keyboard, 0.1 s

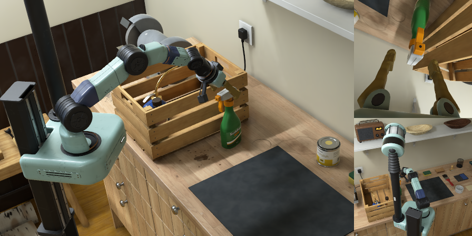R 48 1028 1644, 41 80 44, -73 0 68, 78. Camera 1254, -6 56 82, 99 11 0

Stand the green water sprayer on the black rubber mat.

> d2 f5 w2 x40
